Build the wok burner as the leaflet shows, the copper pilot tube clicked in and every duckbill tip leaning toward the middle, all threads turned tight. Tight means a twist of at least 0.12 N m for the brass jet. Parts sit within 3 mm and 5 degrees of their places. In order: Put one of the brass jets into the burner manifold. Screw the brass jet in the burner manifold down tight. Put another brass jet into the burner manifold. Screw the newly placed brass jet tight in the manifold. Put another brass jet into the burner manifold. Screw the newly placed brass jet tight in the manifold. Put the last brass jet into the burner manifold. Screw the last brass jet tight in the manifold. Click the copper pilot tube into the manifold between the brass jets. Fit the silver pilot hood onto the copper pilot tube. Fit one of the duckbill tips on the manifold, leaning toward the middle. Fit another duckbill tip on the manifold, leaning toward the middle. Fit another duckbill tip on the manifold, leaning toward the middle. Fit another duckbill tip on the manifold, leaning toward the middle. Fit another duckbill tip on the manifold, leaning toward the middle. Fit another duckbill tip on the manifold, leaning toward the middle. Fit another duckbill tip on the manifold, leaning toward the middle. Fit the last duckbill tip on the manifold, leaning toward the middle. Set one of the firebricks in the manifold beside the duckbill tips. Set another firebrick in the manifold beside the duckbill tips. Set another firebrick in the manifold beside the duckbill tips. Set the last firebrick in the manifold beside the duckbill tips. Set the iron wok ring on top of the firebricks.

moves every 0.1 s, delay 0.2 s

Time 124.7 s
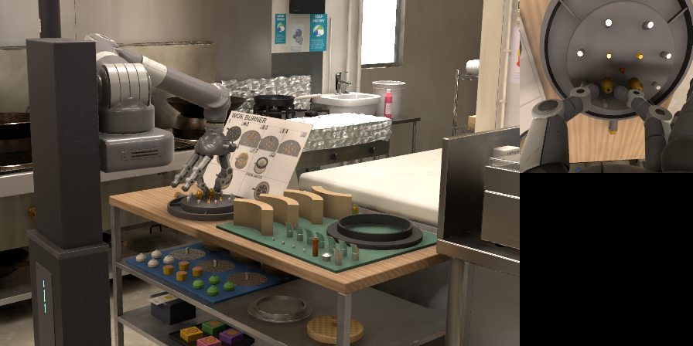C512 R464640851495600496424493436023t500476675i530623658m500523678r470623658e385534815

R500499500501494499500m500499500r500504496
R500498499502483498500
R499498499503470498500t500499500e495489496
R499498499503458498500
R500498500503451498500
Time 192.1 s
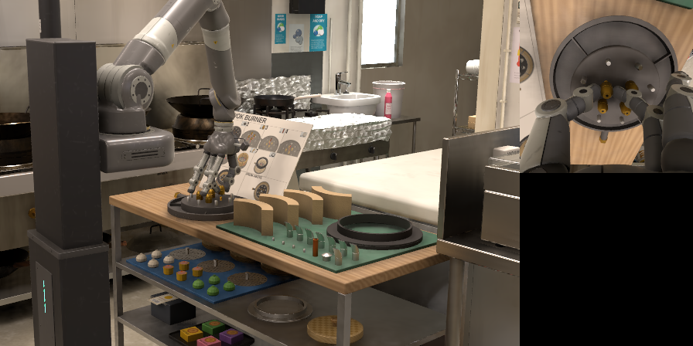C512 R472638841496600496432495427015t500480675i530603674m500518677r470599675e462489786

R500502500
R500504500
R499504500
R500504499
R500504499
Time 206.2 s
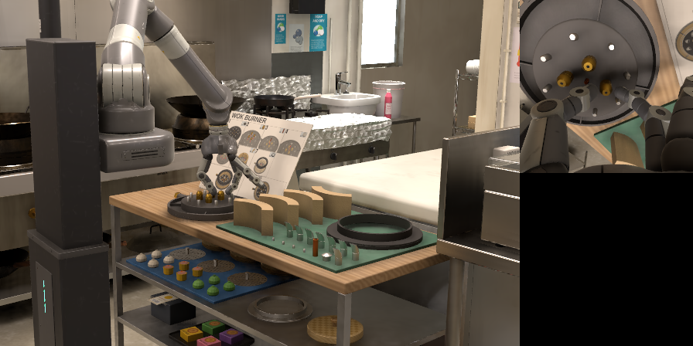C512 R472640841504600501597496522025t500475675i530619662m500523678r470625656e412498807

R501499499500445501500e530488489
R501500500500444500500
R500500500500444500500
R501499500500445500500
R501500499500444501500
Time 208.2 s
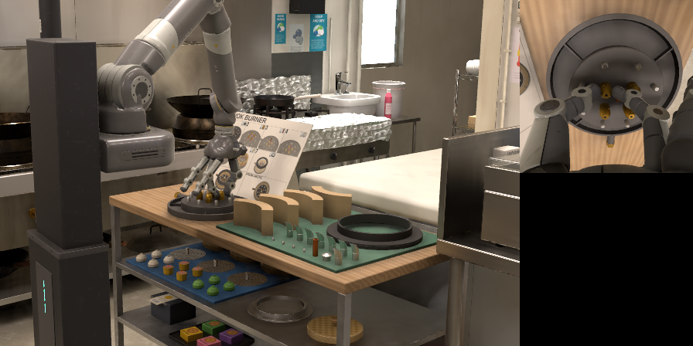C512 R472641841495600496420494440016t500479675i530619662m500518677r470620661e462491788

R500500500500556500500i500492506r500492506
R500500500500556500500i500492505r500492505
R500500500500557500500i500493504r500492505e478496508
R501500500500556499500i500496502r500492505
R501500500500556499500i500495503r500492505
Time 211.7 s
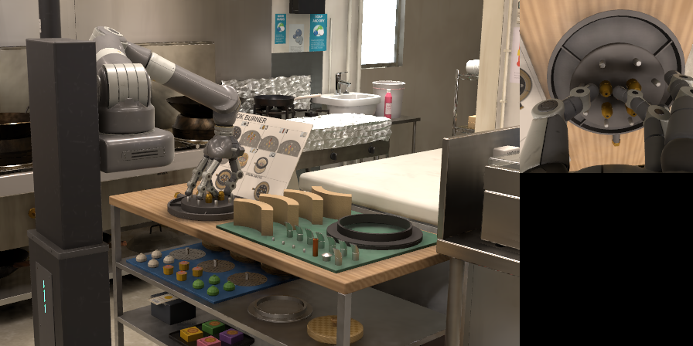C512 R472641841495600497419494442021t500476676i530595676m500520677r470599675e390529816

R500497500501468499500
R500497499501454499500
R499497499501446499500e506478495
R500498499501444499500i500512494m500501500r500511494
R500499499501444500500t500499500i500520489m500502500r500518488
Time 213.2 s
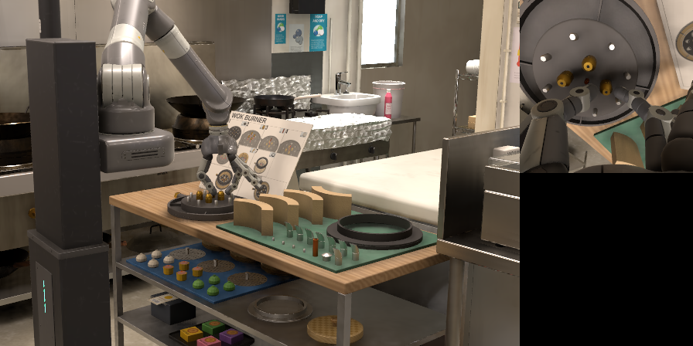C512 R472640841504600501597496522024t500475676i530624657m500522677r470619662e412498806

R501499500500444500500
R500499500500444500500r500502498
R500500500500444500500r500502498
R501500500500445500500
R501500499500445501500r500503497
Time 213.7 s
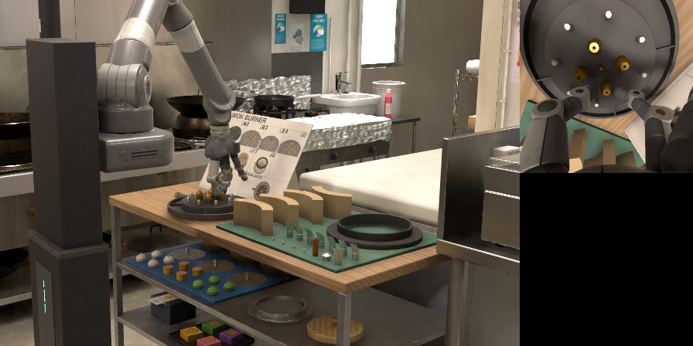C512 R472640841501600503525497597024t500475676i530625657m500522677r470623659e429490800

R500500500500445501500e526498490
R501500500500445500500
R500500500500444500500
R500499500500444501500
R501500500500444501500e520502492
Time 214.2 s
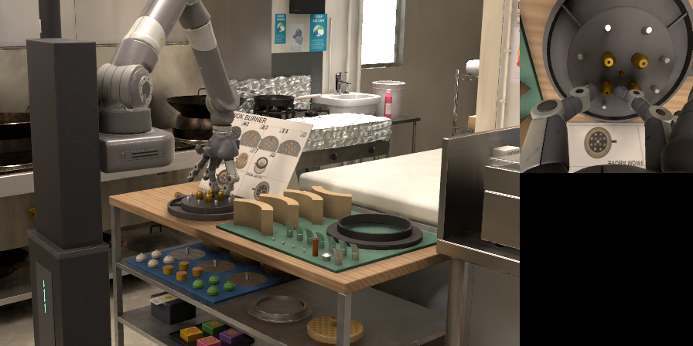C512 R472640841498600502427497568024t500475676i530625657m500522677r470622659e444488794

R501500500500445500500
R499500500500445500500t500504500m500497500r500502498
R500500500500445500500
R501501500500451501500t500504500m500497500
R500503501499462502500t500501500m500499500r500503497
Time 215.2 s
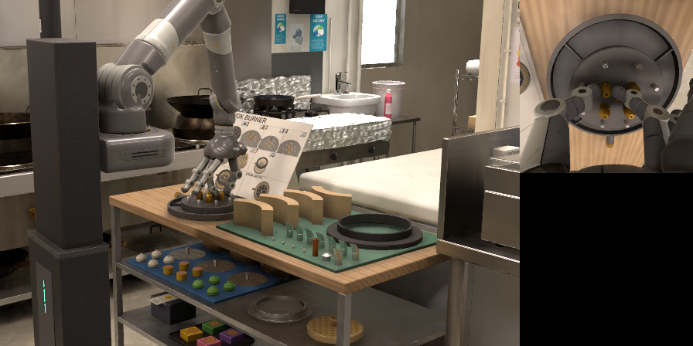C512 R472641841495600496420494440016t500479675i530621660m500518677r470617663e463491788

R500501500500556500500i500492506r500497502
R500501500500557500500i500492505
R500501500500556500500i500492505m500487495r500499500e479496508
R500501500500556500500i500492505r500501499
R500501500500556499500i500492505
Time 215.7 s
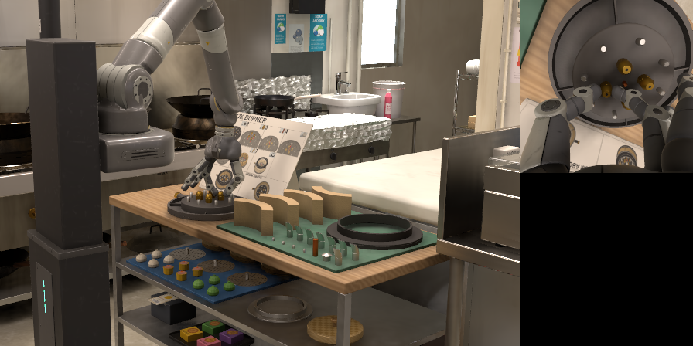C512 R472641840494600502408494538015t500480675i530608669m500518677r470606671e456489790

R501501500500556499500
R501501500500556500500
R501501500500557500500e468502513
R501501500500557499500
R501500500499556499500
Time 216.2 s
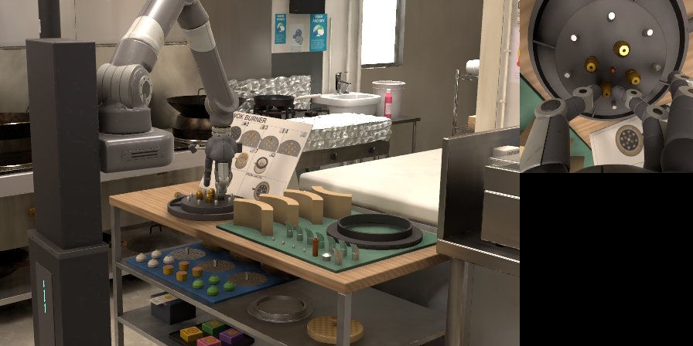C512 R471641841499600506490494599015t500480675i530599675m500518677r470603673e443487795

R501500499499556500500
R502501499500556500500
R501501499500556499500
R501501499499556499500e460520515
R501501499499556500500
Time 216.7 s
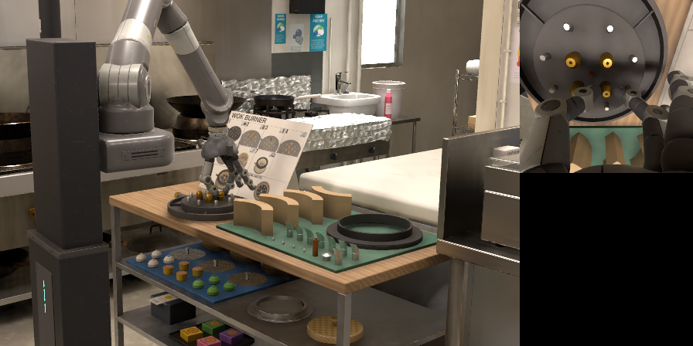C512 R472641841504600504583494555015t500480675i530599675m500518677r470603673e424491802

R501500499500556500500
R501500498500556500500e469526511
R500501498499556500500
R500501499499556500500
R500501499499556500500
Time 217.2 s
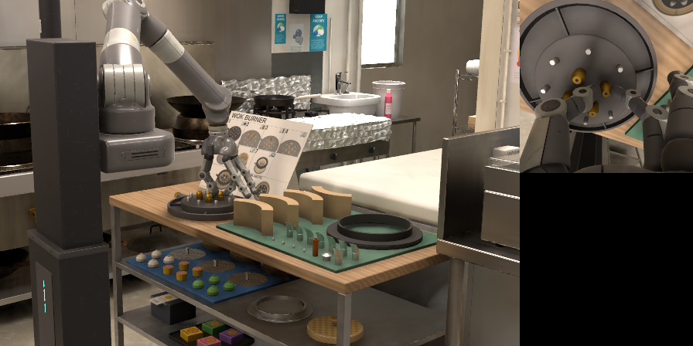C512 R472641841505600498588495452014t500479676i530599675m500517677r470603673e406503809

R500501499499556500500
R500501499500556500500
R500501499500556500500
R500501499500557500500e488526506
R500501500500556500500
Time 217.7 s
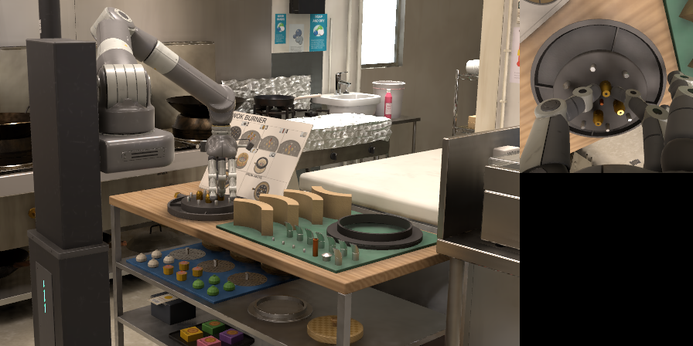C512 R472641841500600494499494400014t500479676i530599675m500517677r470603673e396516813

R499501500500549500500t500505498m500494498r500503499
R500501500500538500500t500499500m500499500r500501500
R500501500500524501500t500498500m500501500
R499501500500510501500t500497500m500503500
Rt500497500
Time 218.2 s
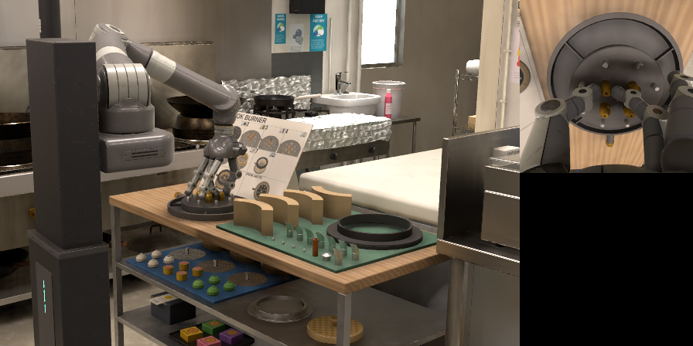C512 R472641841495600496422494438016t500479675i530599675m500518677r470605672e391528815

Ri500502499r500502499
Ri500503498r500503498
R501499500500494499500i500504498r500504497
R500498499501485498500i500513492m500502500r500511493
R499498499503473497500t500499500i500515490m500502501r500512492e496490496
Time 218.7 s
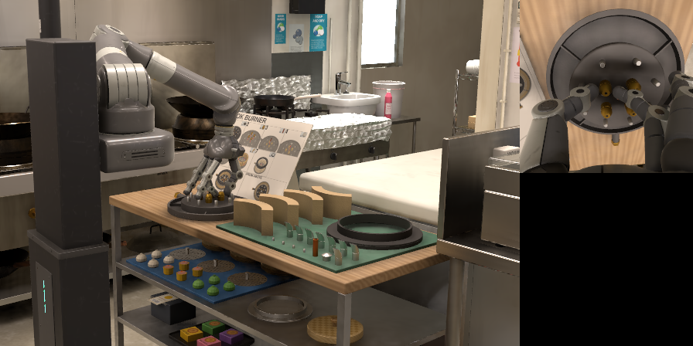C512 R472641841495600497420494441021t500476676i530601674m500520677r470604673e391528815

R499497499504461497500i500513491r500513490
R500498499503454498500i500511491m500501501r500511491
R501499500501452499500i500509493r500508493
R501499500500452500500e514481497
R499499500500452500500i500504497r500503498
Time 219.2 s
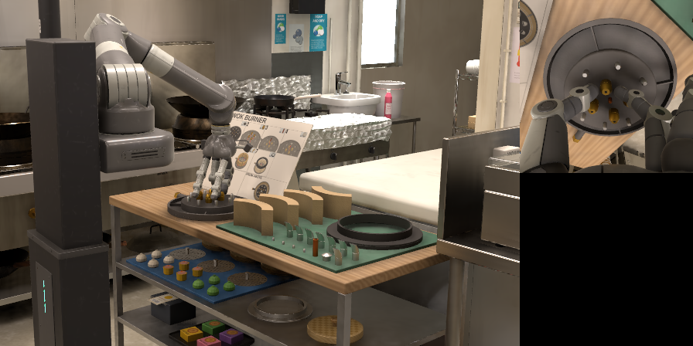C512 R472640840500600500473500404024t500475676i530619662m500523678r470621660e391521813

R499500499500457500500
R500500500500468500500
R501501500500480500500
R500503500500492500500
R500506500t500504500m500495500
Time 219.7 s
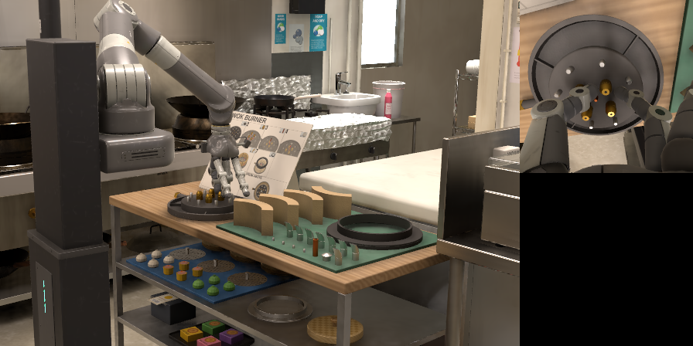C512 R472640841500600500547500412025t500475676i530623658m500523678r470625657e399511811

R500507500
R500505500t500504500m500495500
Rt500499500m500499500
Rt500508497i500499500m500486494r500497502
Rt500517493i500496503m500473487r500494505
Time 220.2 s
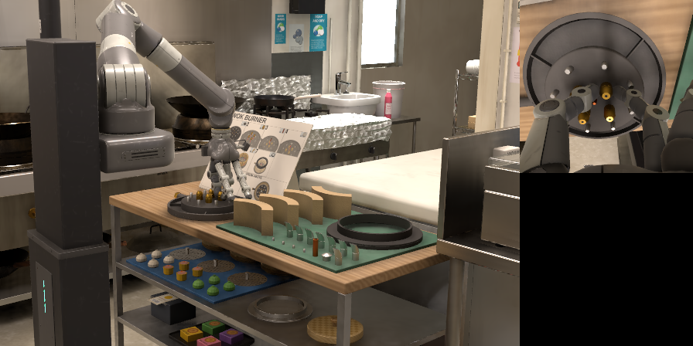C512 R472643841500600500551500414018t500478676i530623658m500519679r470625657e400511812

Rt500524490i500493506m500464481r500493506
Rt500522490i500494505r500492506
Rt500522490i500495504r500492506
Ri500495503r500492506
Ri500496503r500492505
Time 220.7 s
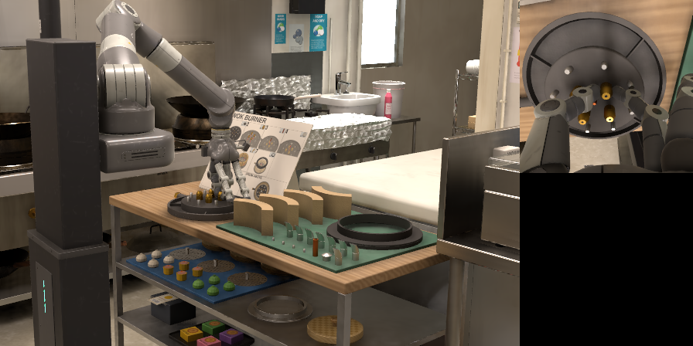C512 R472643841500600500550500414014t500480675i530614666m500517677r470616664e400512812

Ri500497502r500492505
Ri500495503r500492505
Ri500498501r500492505
Ri500498501r500493504
Ri500497502r500496502
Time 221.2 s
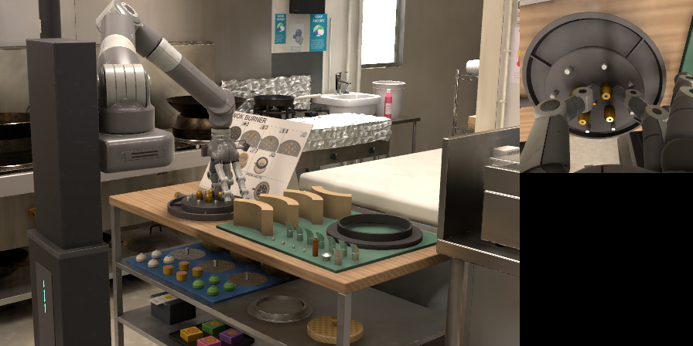C512 R472643841500600500550500414014t500480675i530606671m500517677r470604672e400512812

hold
R500499500500507500500
R500499500500514500500i500499500r500498500e494507502
R500499500501517500500
R500499500501517500500r500497501
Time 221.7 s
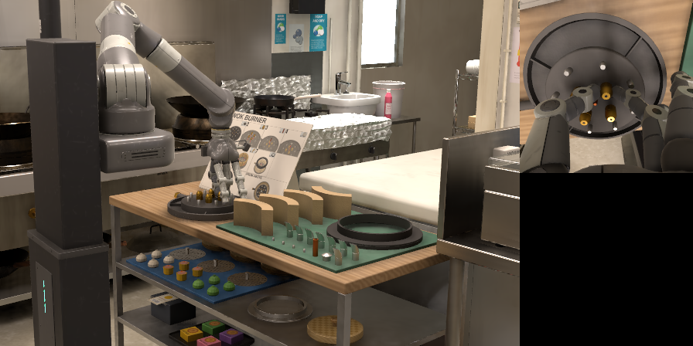C512 R472643841500600500544499410014t500480675i530603673m500517677r470598675e400512812

R500499500500518501500i500497501
R500499501500518500500i500496502
R500499501500517500500i500495502
R500499500500517500500i500495502
R500499500500518500500e492509501
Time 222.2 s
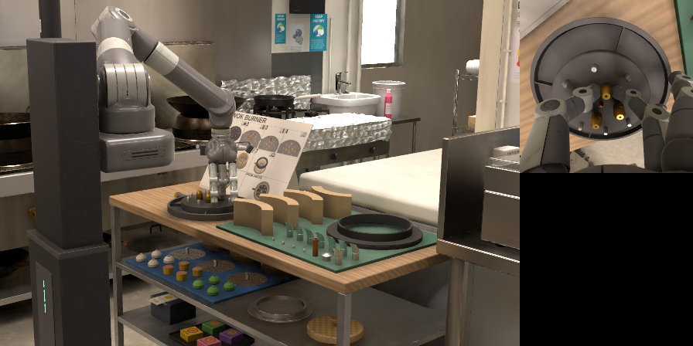C512 R472643841500600500512500401014t500480675i530600674m500517677r470595676e397516813

R500499500500517500500
R499499500500510500500
hold
hold
R498498501t500517493m500473487
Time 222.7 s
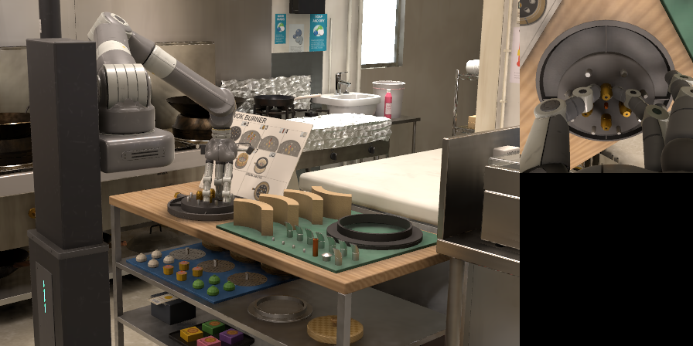C512 R472643841500600499487500401014t500480675i530596676m500517677r470595676e394520814

Rt500506498m500490497
Rt500499500m500501500
Rt500498500m500502500
Rt500497500m500502500
Rt500497500m500502499
Rm500501499
Rt500499500
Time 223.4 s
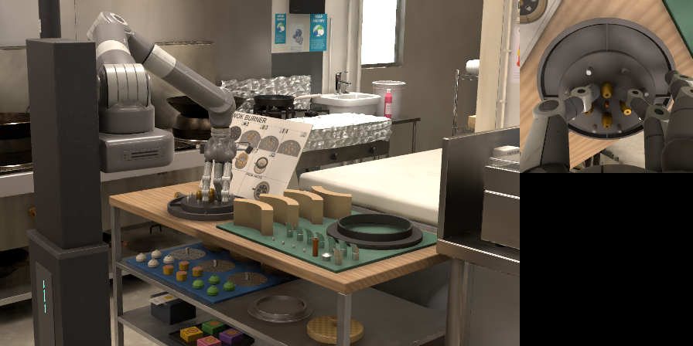C512 R472642841500600500487500401021t500477675i530596676m500521678r470595676e393520814

hold
Rt500499500i500514493m500502500r500514492
Rt500498500i500517491r500517491
Ri500519488m500502501r500517490
R501500499t500498501i500514490r500515490
Ri500512491r500513490
Ri500508493r500510492
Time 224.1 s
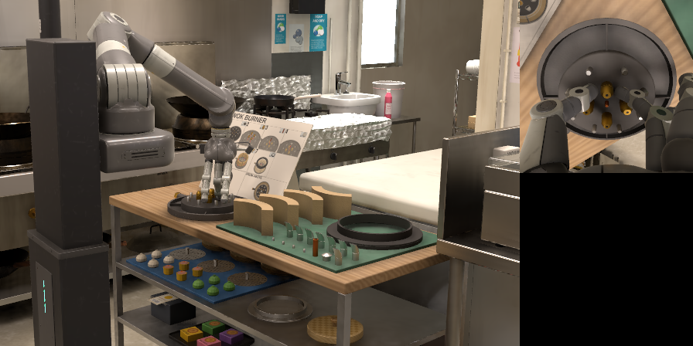C512 R472642841500600500487500401027t500474675i530614666m500524678r470612667e393520814

hold
Ri500503497
hold
R500498500
R500496500
R501488497i500504496
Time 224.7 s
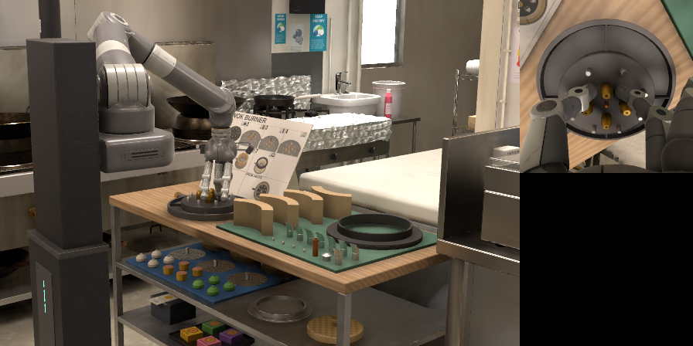C512 R472642841500600500487500401028t500473676i530621660m500524678r470624657e394520814

R504478494
R511472482
R520473465500498501500
R527479453e520477494
R530487448499497500500
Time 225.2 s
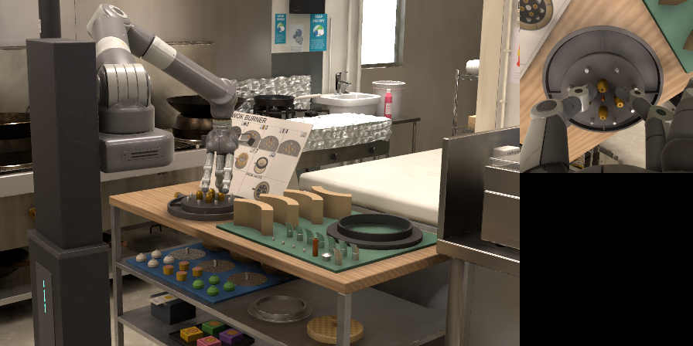C512 R474634837500600500488500401028t500473676i530622660m500524678r470624657e394513811

R531492447498497500500
R531494446499497500500
R532495445499497500500
R531495446499497500500
R530494447498498500500
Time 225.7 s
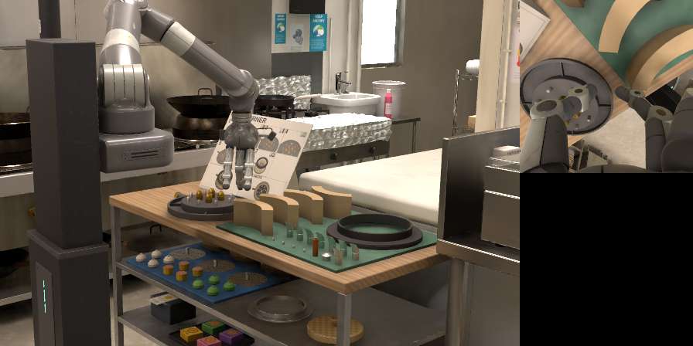C512 R490627809500600499493499400028t500473676i530622660m500524678r470624657e409501808

R530494446498498500500e538494494
R531494445499497500500t500502500i500503497m500499500e541495492
R532494446499497500500
R532494446499497499500
R531494446499498499500
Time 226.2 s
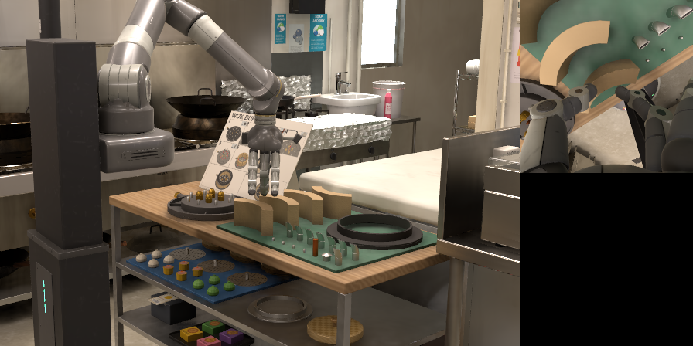C512 R507624779499600498499498400028t500473676i530622660m500524678r470624657e432496804

R530494446498498500500i500503497
R531494446498497500500
R531496447499497499500
R531499447499497499500i500503497e542506477
R528508450e543513479
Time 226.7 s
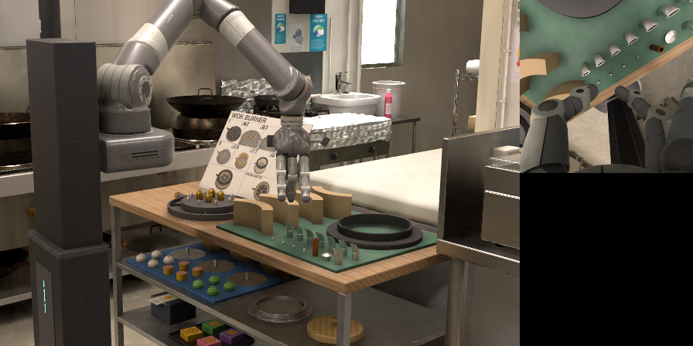C512 R524620749499600496504496400025t500475676i530620661m500524678r470624657e456493794

R525523456499498500500i500503497e543520480
R518531469i500503497e536523485
R508530485i500503497e522520494
R501521497i500503497
R499510501i500503497
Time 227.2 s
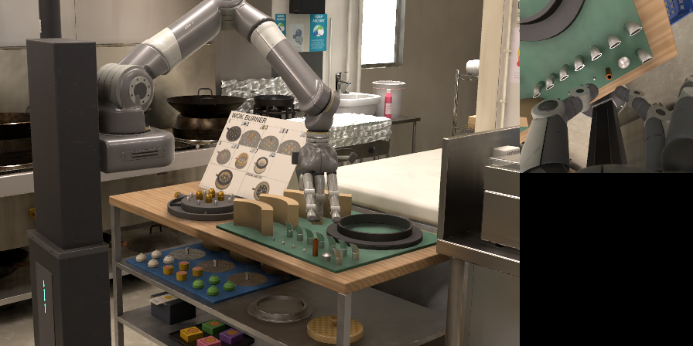C512 R539628725499600495509496401025t500475676i530618663m500524678r470624657e480501782

hold
Ri500505496
Ri500506495
Ri500505496
Ri500505496
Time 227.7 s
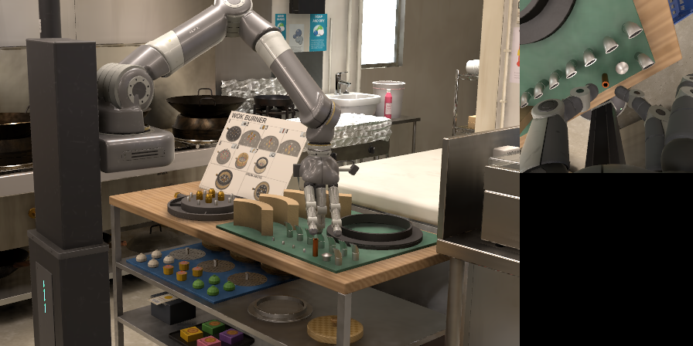C512 R539634724500600495509495401025t500475676i530616664m500524678r470624657e483505781

R501499501i500505496
Ri500505496
R500500501
hold
Ri500502498
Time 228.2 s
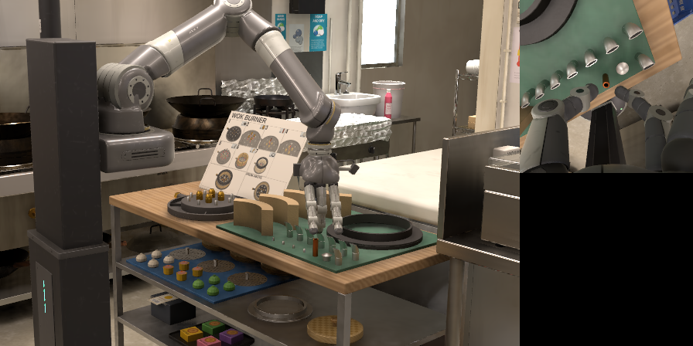C512 R539634724500600495509495400025t500475676i530623659m500524678r470624657e482505782

R500501500
R498508499
R497515499
R498518499
R499518499
R500516500
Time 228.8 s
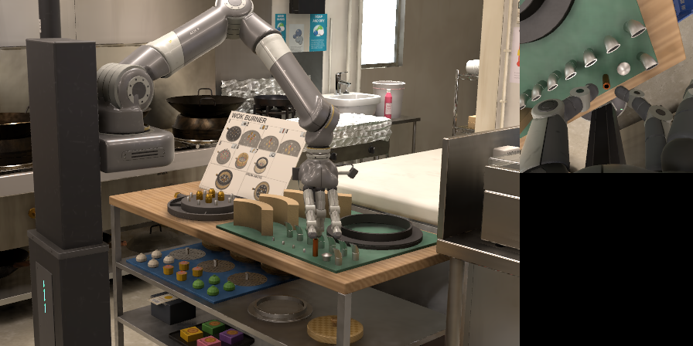C512 R538637724500600495509495401025t500475676i530623659m500524678r470624657e484506782

R500512500t500505500i500502498m500495500
R499507500
Rt500505500m500495500
Rt500505500m500494500
R500500500t500505500m500495500
